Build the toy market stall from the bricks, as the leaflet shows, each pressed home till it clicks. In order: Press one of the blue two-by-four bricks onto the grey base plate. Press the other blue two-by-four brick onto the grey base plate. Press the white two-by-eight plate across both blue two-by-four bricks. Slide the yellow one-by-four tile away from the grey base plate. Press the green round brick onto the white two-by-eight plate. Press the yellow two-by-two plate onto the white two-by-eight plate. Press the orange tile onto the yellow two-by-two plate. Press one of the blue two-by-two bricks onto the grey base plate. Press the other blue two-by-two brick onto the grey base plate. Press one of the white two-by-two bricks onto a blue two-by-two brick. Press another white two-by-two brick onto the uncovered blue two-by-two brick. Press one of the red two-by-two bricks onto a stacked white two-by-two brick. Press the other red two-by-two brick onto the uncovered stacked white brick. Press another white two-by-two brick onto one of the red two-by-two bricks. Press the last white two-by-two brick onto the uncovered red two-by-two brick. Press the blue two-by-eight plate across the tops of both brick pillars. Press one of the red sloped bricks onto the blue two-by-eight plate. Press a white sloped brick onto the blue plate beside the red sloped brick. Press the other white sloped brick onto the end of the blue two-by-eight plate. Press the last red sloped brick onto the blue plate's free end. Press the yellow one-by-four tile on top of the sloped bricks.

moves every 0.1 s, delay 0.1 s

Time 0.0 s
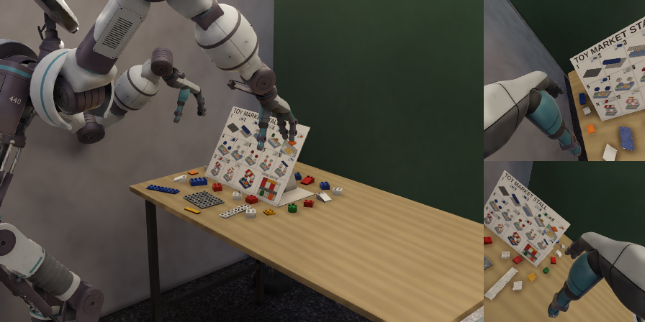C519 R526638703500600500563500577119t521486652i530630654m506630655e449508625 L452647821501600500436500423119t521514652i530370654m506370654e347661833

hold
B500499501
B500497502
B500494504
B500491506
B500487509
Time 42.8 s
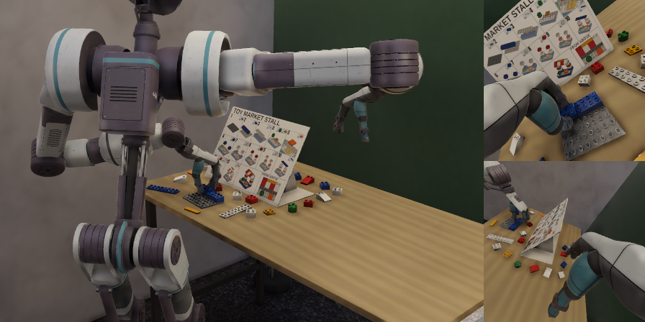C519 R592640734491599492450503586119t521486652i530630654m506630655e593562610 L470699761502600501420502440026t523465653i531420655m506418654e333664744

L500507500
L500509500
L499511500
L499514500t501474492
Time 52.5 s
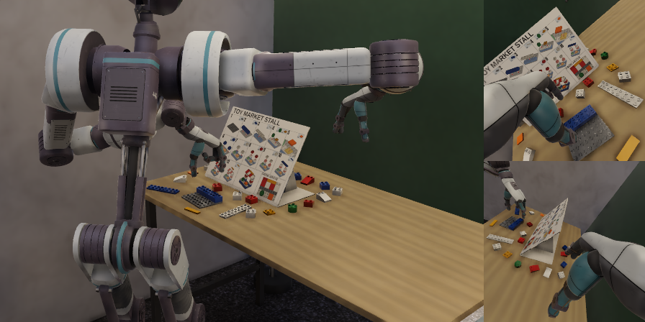C519 R592640734491599492450503586119t521486652i530630654m506630655e593562610 L473680755500600499410500456055t521494653i522390655m509446593e338658754

L511505482497518499500t502489485i502510487
L511506482497519500500t502490483i502509484
L511507482498519500500i502509489
L511507481498518500500t500494494i501504494
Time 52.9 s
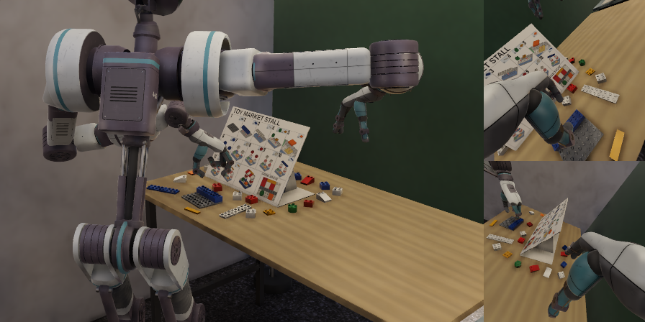C519 R592640734491599492450503586119t521486652i530630654m506630655e593562610 L477682747500600496402499481033t524479639i523405641m509446593e341655759

L511507482497518500500t500495498i500503499
L511507482497518500500i500504500
L511507483498518500500t500499500
L512507482498519500500t500499500i500502500
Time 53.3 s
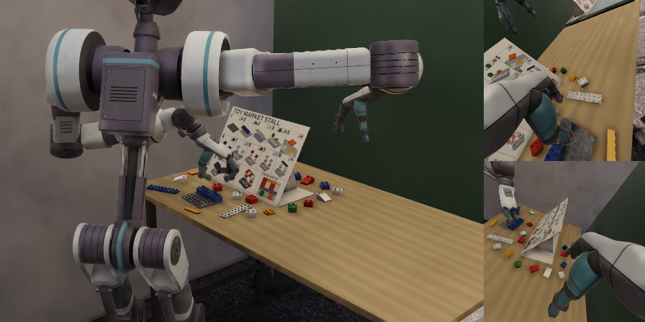C519 R592640734491599492450503586119t521486652i530630654m506630655e593562610 L481685740498600494400499505025t524473633i525410635m509446593e346654762

L511508482498519501500i500501500
L511508482498518501500t501497499i501503499m500500498
L511508483498518501500t500498500i500500499m500499500
L511509483497518501500t500499500i500499500
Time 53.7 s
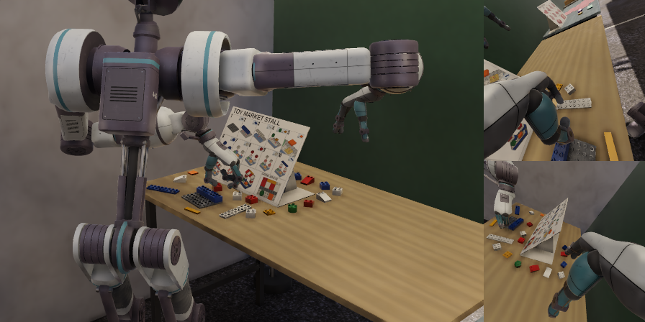C519 R592640734491599491450503586119t521486652i530630654m506630655e593562610 L487689731495600493406498535021t524471633i525414635m509446592e355653766

L510511484498518501500m500500501
L509512485498518501500e525497506
L508513487499516501500e523498505
L506513491499513501500e519500502
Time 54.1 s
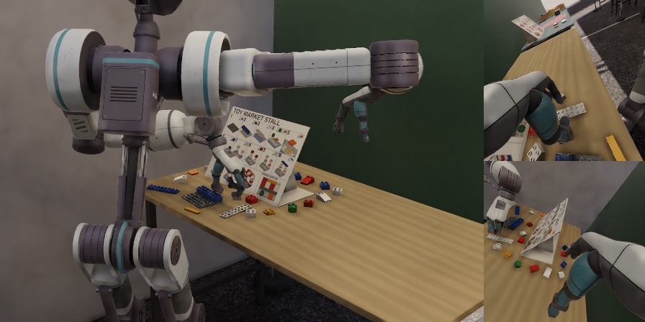C519 R592640734491599491450503586119t521486652i530630654m506630655e593562610 L491693724492599492419498559020t524470633i525413635m509445593e366652769

L503514495499508501500e511503499
L502511498e504503498
L500507499
hold
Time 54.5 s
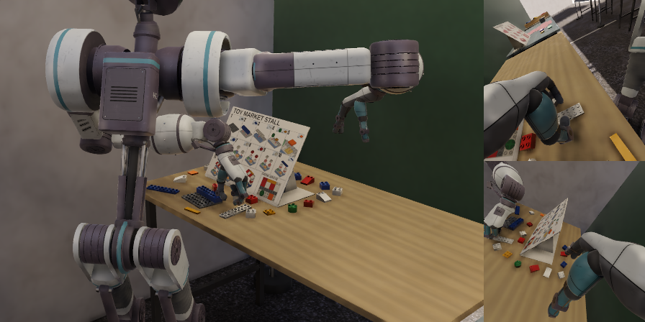C519 R592640734491599491450503586119t521486652i530630654m506630655e593562610 L492699721490599493427498569020t524470633i525413635m509446593e371653769

L500500500
hold
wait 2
L499503497
L499508495500501500500
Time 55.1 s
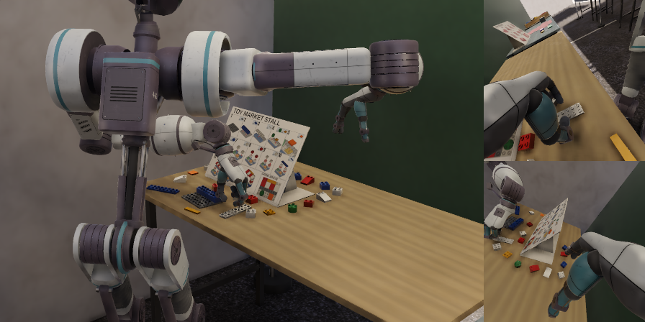C519 R592640734491599492450503586119t521486652i530630654m506630655e593562610 L493699721490599493427498569020t524470633i525413635m509446593e371653769

L499516493
L499521494
L499519496
L500513499
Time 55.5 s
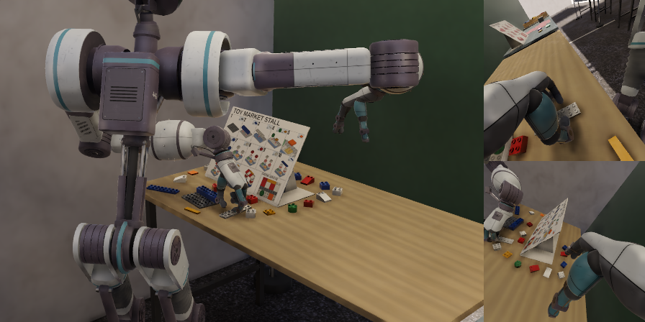C519 R592640734491599492450503586119t521486652i530630654m506630655e593562610 L492705719490599493428498569020t524470633i525413635m509446593e371656766

hold
L500502500
Lt500498500i500501500
Lt500495500i500505500
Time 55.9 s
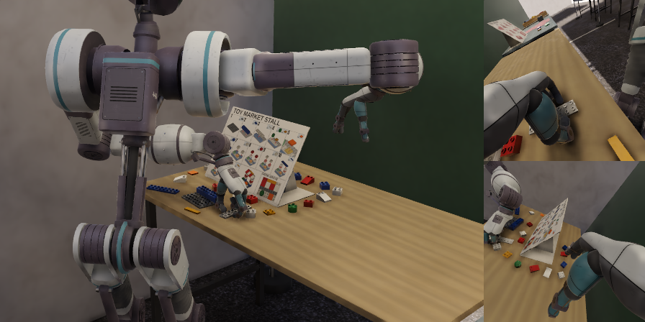C519 R592640734491599492450503586119t521486652i530630654m506630655e593562610 L492708719490599493428498569020t524470633i525413635m509446593e371657765

hold
Li500505500
Li500504500
Lt500502500i500501500
Lt500500499i500502499m500500498
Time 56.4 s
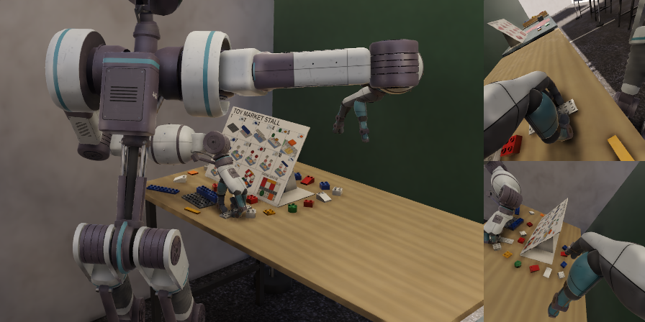C519 R592640734491599492450503586119t521486652i530630654m506630655e593562610 L492708719490599493428498569013t524466633i526419635m509446593e371657765

Lt501497499i501504499m500500496
hold
Lm500500497
Lt500497499
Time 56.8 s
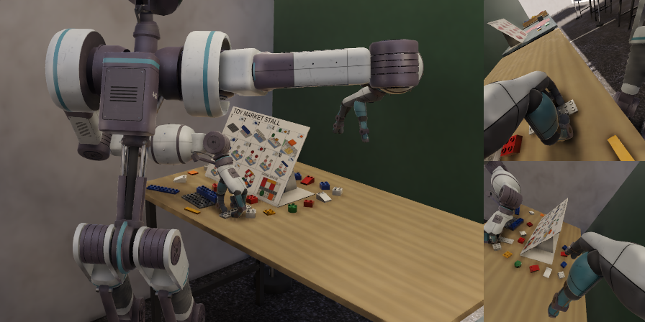C519 R592640734491599492450503586119t521486652i530630654m506630655e593562610 L492708719490599493428498569013t524466633i526420635m509446589e371657765

L500500499
L500495499m500500499
L500489500500499500500
L499485502500494500500t500495498i500505498m500500498
L498485504500488500500
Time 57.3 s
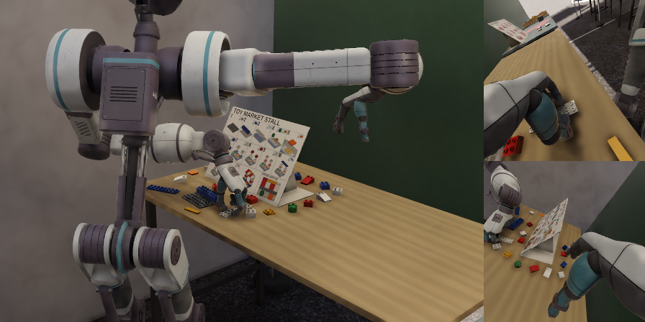C519 R592640734491599492450503586119t521486652i530630654m506630655e593562610 L492707718490599493428498569013t524466633i526420635m509446588e371656766

L497485506500484500500t501494498i501507498m500500498
L496485509500482500500
L493487512500481500500t501493497i502508497m500500498
L493490514500480500500t500491497i501509497m500500498
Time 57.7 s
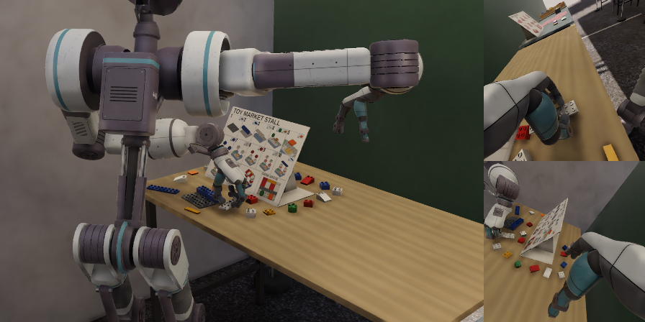C519 R592640734491599492450503586119t521486652i530630654m506630655e593562610 L491700721491599491415498552013t524466633i526420636m509445585e365656765

L492493516501480500500
L492495516501481500500t500490497i501510496m500499498
L492495516501481500500
L492497517500481499500t502489496i502511495m500500498
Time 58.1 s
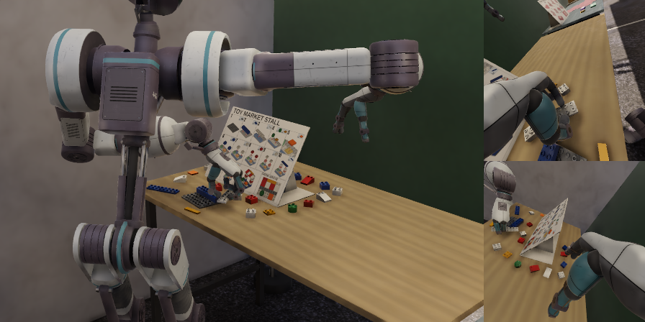C519 R592640734491599492450503587119t521486652i530630654m506630655e593562610 L488696727494599489403497525013t524466634i526420636m509445583e355658761

L491498517500481499500
L491499517501481500500t502488495i502511494m500500498
L492499516501481500500
L492499517501480500500
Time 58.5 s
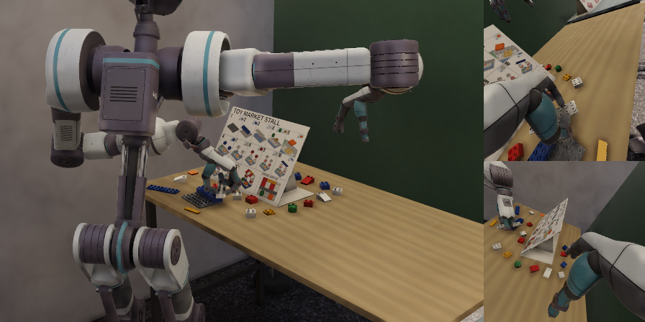C519 R592640734491599492450503587119t521486652i530630654m506630655e593562610 L484695735498599487400498497013t524466634i526420636m509445581e347661756

L491500517501480500500e489506487
L491500516501481501500t501487495m500499499
L492501516501481501500
L492502516500481500500
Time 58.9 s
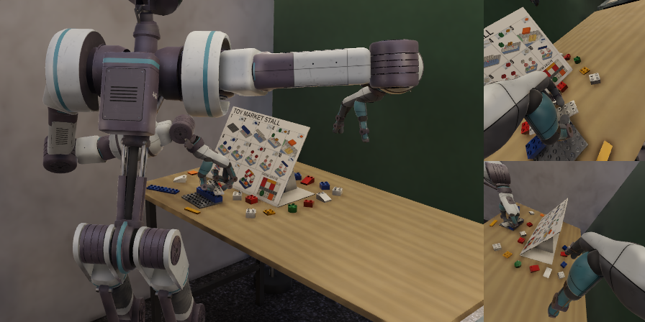C519 R592640734491599492450503587119t521486652i530630654m506630655e593562610 L481695742502599487405498469013t525466634i526420636m509444580e342664750

L493503515501483500500
L493505512501486500500
L496507508501491500500
L498510505
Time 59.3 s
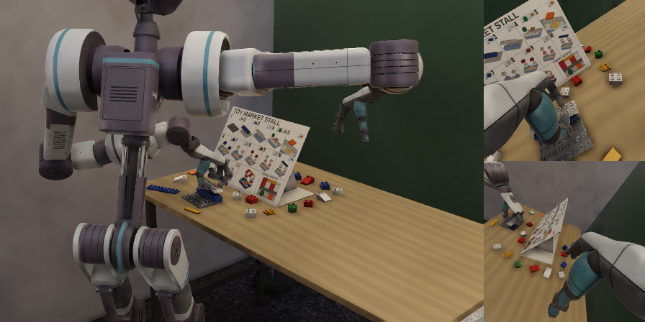C519 R592640734491599492450503587119t521486652i530630654m506630655e593562610 L478696748505599488416498446014t525466634i526420636m509444579e340667744

L499507503500499500500
L500503501500499500500
hold
hold
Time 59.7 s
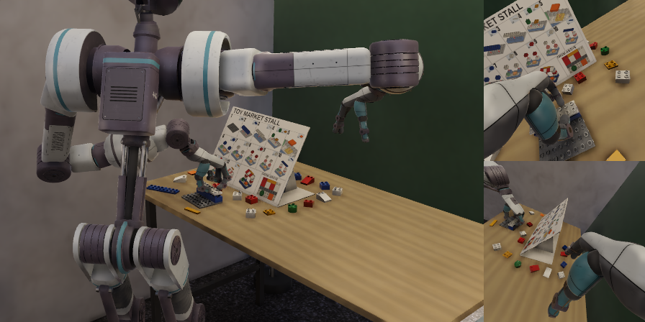C519 R592640734491599492450503586119t521486652i530630654m506630655e593562610 L477699750506599488418498443014t525466634i526421636m509444579e339669742

hold
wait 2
L500500501499500501500
L500501502498499501500
L500503502
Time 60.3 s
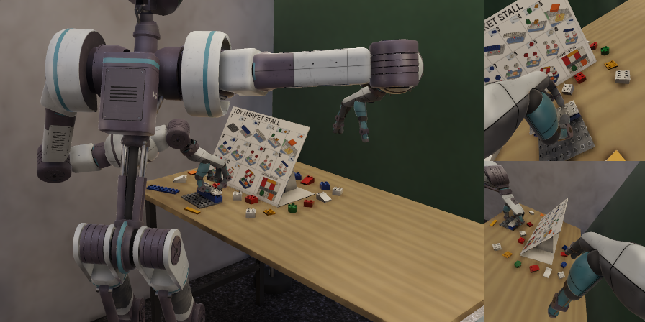C519 R592640734491599492450503586119t521486652i530630654m506630655e593562610 L477699750505599488418498443014t525466634i526421636m509444579e339669742

L500504500
L500504500
L500505500
L500506500
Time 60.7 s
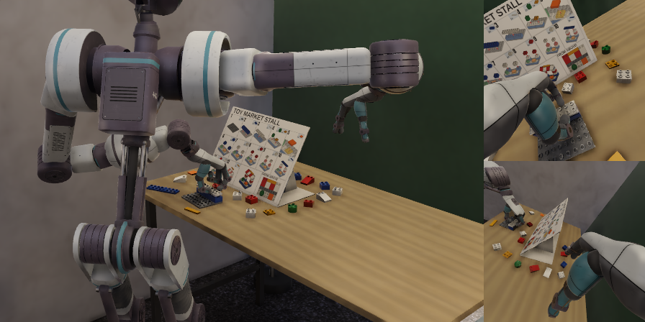C519 R592640734491599492450503586119t521486652i530630654m506630655e593562610 L477700750505599487419496442014t525466634i526420636m509444579e339669742

L500506500
hold
hold
hold
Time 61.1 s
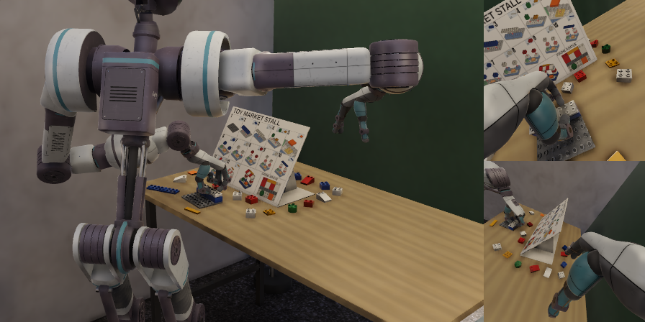C519 R592640734491599492450503586119t521486652i530630654m506630655e593562610 L477701750505599487419497442014t525466634i526420635m509444579e339669741

L500503500
L500501500t500491496i501509497
L500500500t500497499i500503499
Lt500501500i500499500
hold
Lt500502500
Li500498500
Lt500503500i499497500
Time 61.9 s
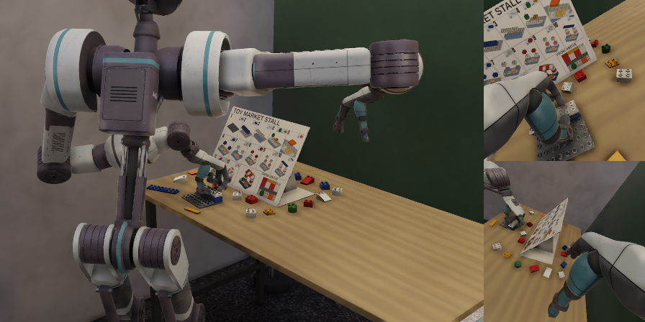C519 R592640734491599492450503586119t521486652i530630654m506630655e593562610 L477701750505599487419496442016t524468634i526419635m509444579e339669741

Lt500501500i499497500m500501503
Lm500502508
Li500499500m500502509
L500499500i500499500m500501508
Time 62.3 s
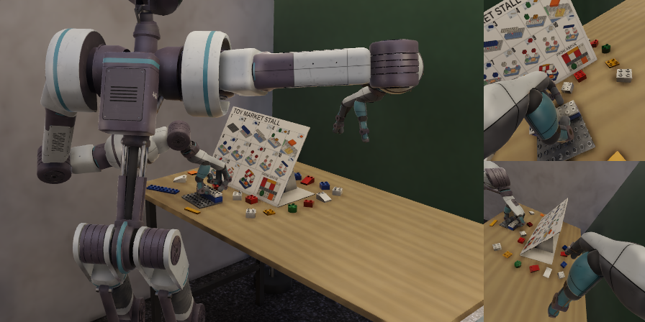C519 R592640734491599492450503586119t521486652i530630654m506630655e593562610 L477701750505599487419496442018t524469634i525416635m509446585e339669741

L500495500m500500506
L499491501t500498499i500502500
L496492506t500494499i501505500
L491497511m500500501e490491506
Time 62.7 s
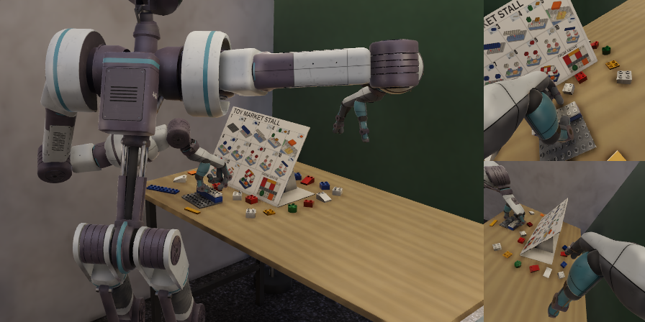C519 R592640734491599492450503586119t521486652i530630654m506630655e593562610 L477698751505599487419496442016t524468633i526417635m509446592e339669742

L488500513500500500500i501505500
L488500513i500505500
L493500508501500500500i500505500
Lt500498500i500505500
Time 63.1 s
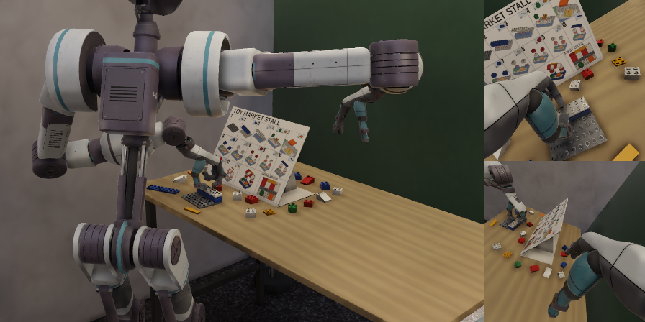C519 R592640734491599492450503586119t521486652i530630654m506630655e593562610 L473698756505599487419497442008t524463633i526423635m509446593e335665744

Lt500497500i501505500
L500501499t500496500i501505500
L500501499501500500500t500496500i501505500
L500501500t500496500i500505500
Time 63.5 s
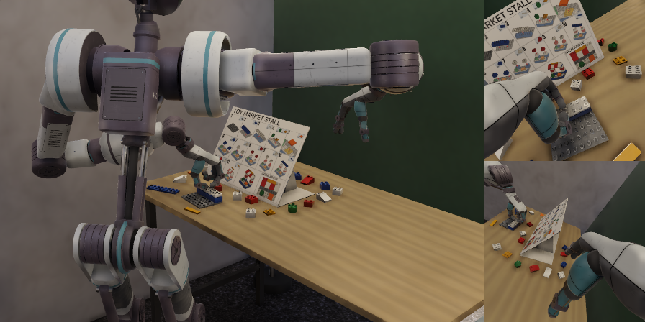C519 R592640734491599492450503586119t521486652i530630654m506630655e593562610 L472698756505599488419497442001t524460633i527429635m509446593e334665744

L500504500t500496500i500505500
L500507500t500496500
L500509500t500496500
L500512500500500500500t500496501
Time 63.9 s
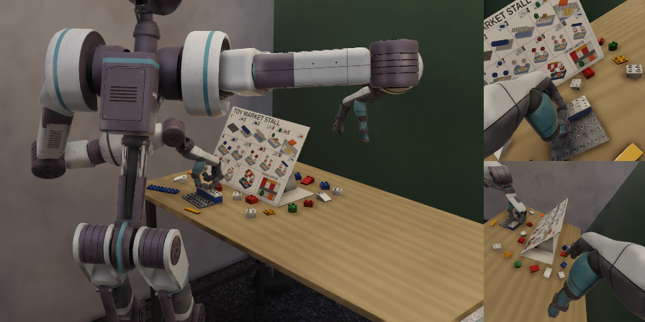C519 R592640734491599492450503586119t521486652i530630654m506630655e593562610 L473699756505599489419498442000t524455632i528435634m509446593e334665743

L499514499
L499517499
L499520499t500498502
L499523499
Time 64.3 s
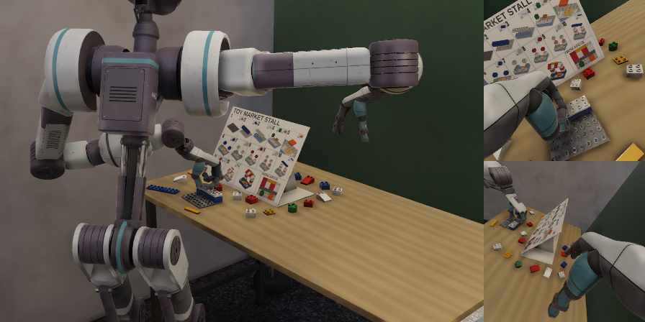C519 R592640734491599492450503586119t521486652i530630654m506630655e593562610 L473699756506599490419499442000t524452631i528436633m509446593e334666742

L499526499t500499502
L499526499
hold
L499526499
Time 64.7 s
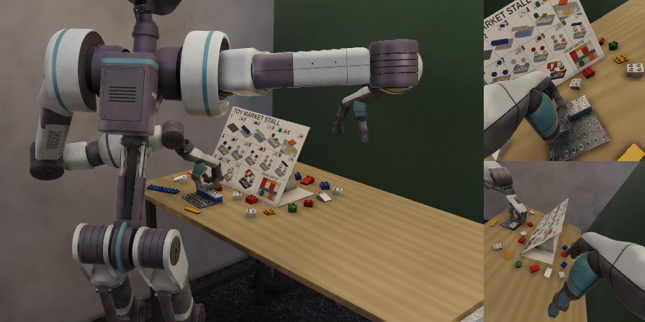C519 R592640733491599492450503586119t521486652i530630654m506630655e593562610 L473700756507599490419500442000t524452630i528436632m509446593e334666742

Lt500500503i499496503
hold
L499525499i499495504
L499518499t500503503i499498503
L499511500t501498501i500503501m500500497
L500504500t501493499i501507499m500501496e499498502
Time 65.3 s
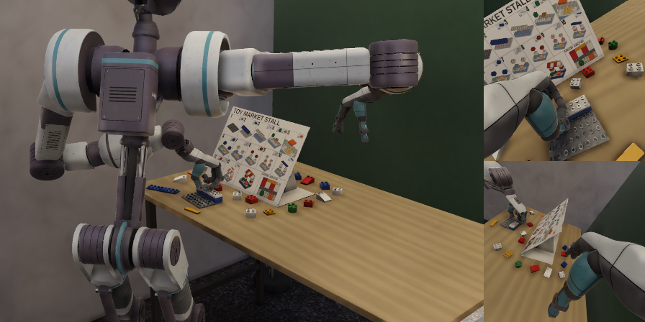C519 R592640734491599492450503587119t521486652i530630654m506630655e593562610 L473701756506599490419499442000t524451629i528435631m509446593e334666742

L499496499t501491498i501508498m500500497
L499491499t501497499i500501499m500500499
L499487497t500508501i498488502m500500502
L496485488500498500500t500517502i497480502m500500503
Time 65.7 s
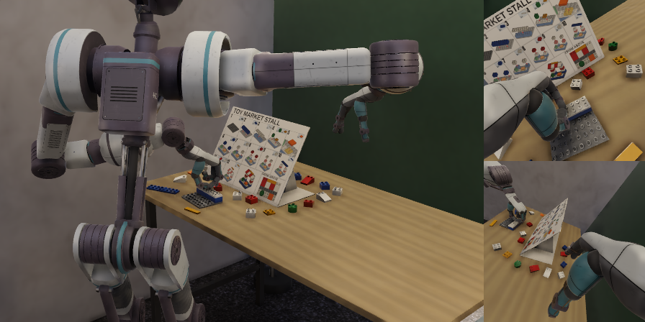C519 R592640734491599492450503586119t521486652i530630654m506630655e593562610 L472698756505599489419498442000t524451631i528435632m509446589e334665743

L491484476500495500500t500517503
L486488463500492500500i499489501m500499502
L483494454500490500500e493515473
L481500450500489500500e493517468
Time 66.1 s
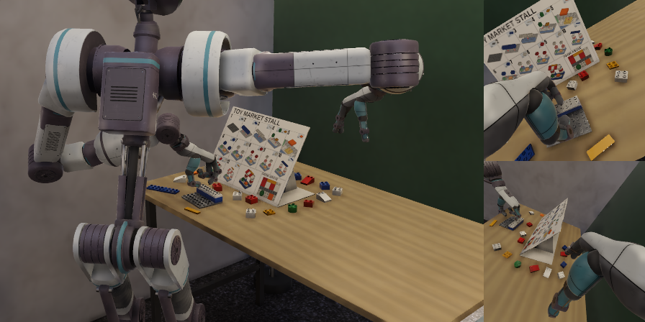C519 R592640734491599492450503586119t521486652i530630654m506630655e593562610 L468692744507599489424498435017t524468633i526415635m509446592e332668739

L482504451500490501500e493517464
L485511458500491501500e493515464
L489516468500493501500
L494517482499496501500
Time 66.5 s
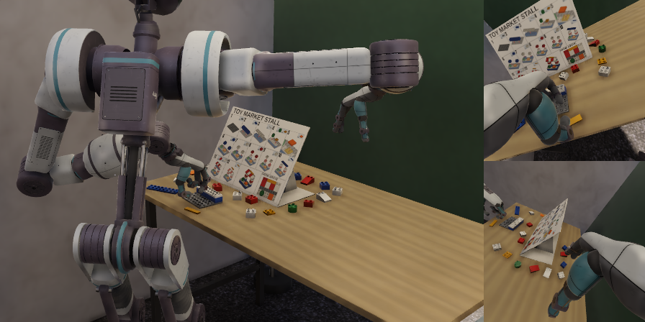C519 R592640734491599492450503587119t521486652i530630654m506630655e593562610 L461695726508599491434498425019t524469634i526414635m509445593e329674725

L498514494
L499508500500500500500
L500503500
hold
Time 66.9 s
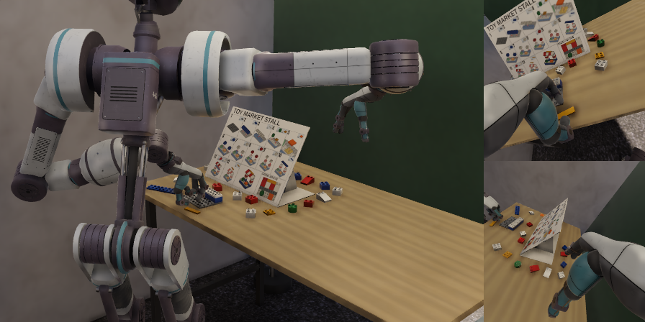C519 R592640734491599492450503587119t521486652i530630654m506630655e593562610 L460699723508599491436498424019t524469634i526414635m509445593e327676719

hold
hold
hold
L503504500499498500500t500496499i500503500
L506508500498496500500t500495499i500505500
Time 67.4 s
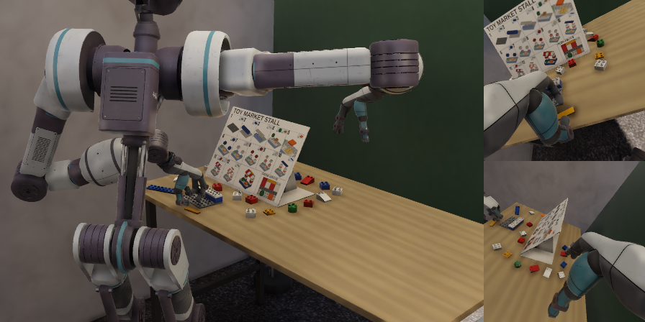C519 R592640734491599492450503586119t521486652i530630654m506630655e593562610 L460699723508599491435498424019t524469634i526414635m509445593e327676718

L508516500497495501500t500495500
L507521500497494501500t500501500i500501500
L505519499498496500500t500498499i500503499m500500497
L501514500t500501500i500501500m499500500e498501497
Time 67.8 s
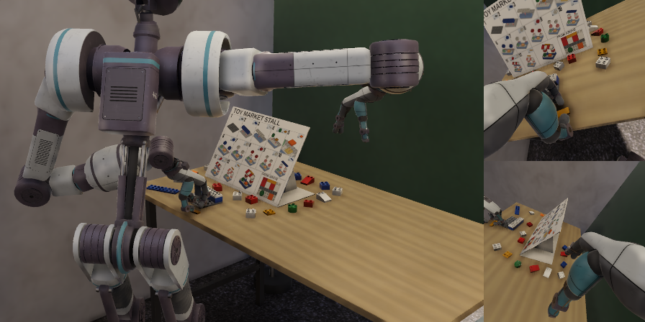C519 R592640734491599492450503586119t521486652i530630654m506630655e593562610 L463706722508599487442494419013t524465633i526419635m509445593e330679715

Lm500500501e498499501
L500502500t500497499i501504499m500500499
Lt500492497i501507498m500500496
Lt501493498
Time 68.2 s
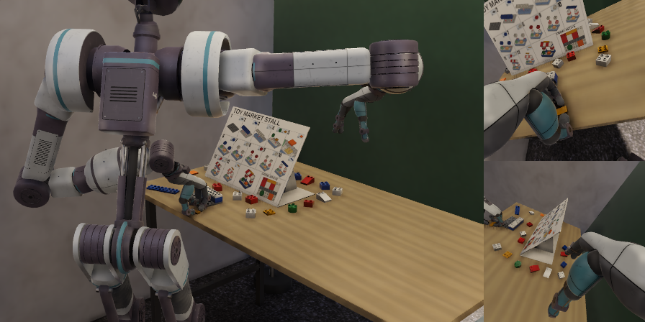C519 R592640734491599492450503586119t521486652i530630654m506630655e593562610 L463709723508599487442494419009t524463632i527422634m509445591e330679714

Lt501493498i501507498m500500496
Lt501494499i501505499m500500496
Lt500494498i501506498m500500496
L500501500t500493498i501507498m500500496
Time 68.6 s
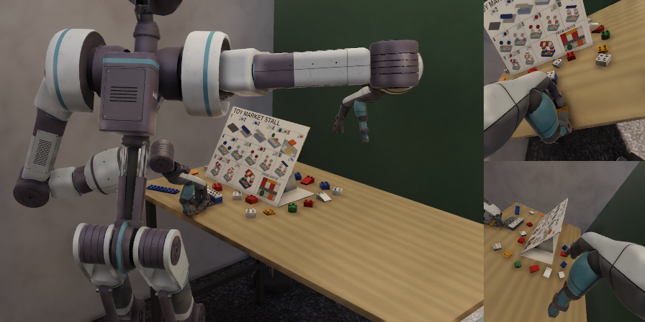C519 R592640734491599492450503586119t521486652i530630654m506630655e593562610 L463709722508599487442494419002t525458632i527426633m508445586e330679714

Lt500492497i501508497m500500496
Li501509497m500500496
Lt501491497m500500497
Lm500499497
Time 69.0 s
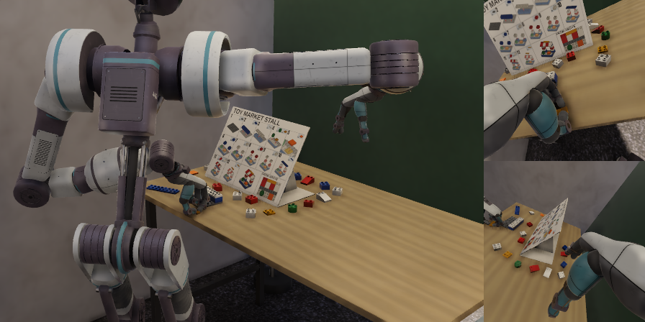C519 R592640734491599492450503586119t521486652i530630654m506630655e593562610 L463709722508599487442494419001t525458632i527427634m508445581e330679714

L500500499
L502497497
L507493494500501500500
L515488490500505500500t501490496i502510496
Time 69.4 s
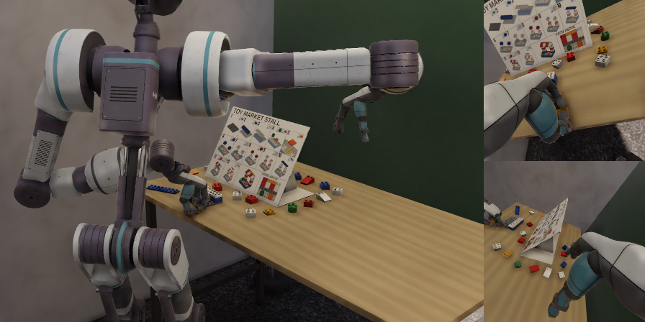C519 R592640734491599492450503586119t521486652i530630654m506630655e593562610 L464708722508599487442494419002t525458633i527427635m508444578e330680714

L526489487500510500500e528506513
L536494484500514500500e536506518
L537501485500514500500e535506516
L531508486499512500500
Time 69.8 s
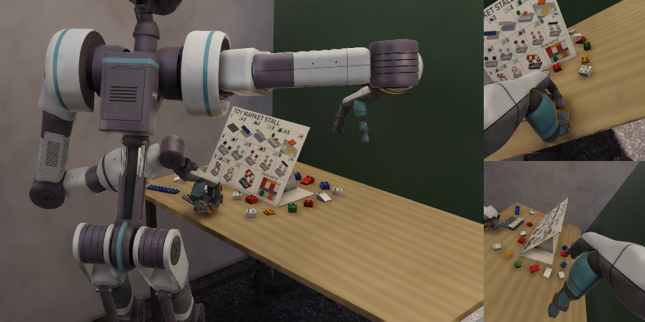C519 R592640734491599492450503587119t521486652i530630654m506630655e593562610 L476704716506599486430494429001t525458633i527427636m508444578e341682719

L521510489499508500500
L510510493
L503507497500501499500
L501504499
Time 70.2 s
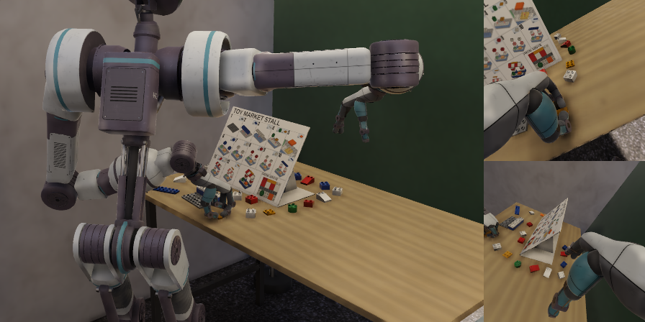C519 R592640734491599492450503586119t521486652i530630654m506630655e593562610 L483708712504599485424494436001t525458633i527427636m508444578e350684721

hold
hold
L500500500
hold
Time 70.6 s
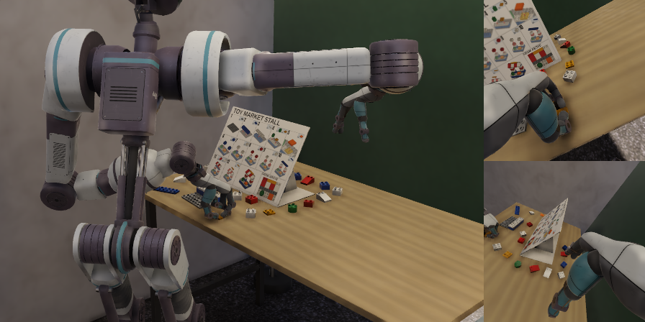C519 R592640734491599492450503586119t521486652i530630654m506630655e593562610 L483708711505599485423494436001t525458633i527427636m508444578e350684720

hold
Li502510494
Lt501492496i502509495
L500501500t500497498i500504498
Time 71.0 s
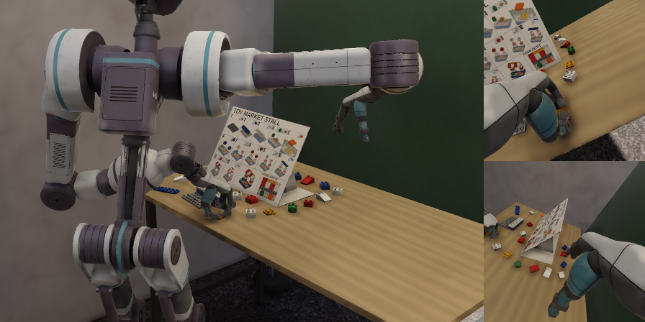C519 R592640734491599492450503586119t521486652i530630654m506630655e593562610 L483708711505599485423494436001t525457633i528427636m508444578e350684720

Lt499500500i499500500
Lt500501500i499499500
Li500498500
Lt500502500i500498500
L500501500t500503500i500497500
Lt500506500i499492500m500501503
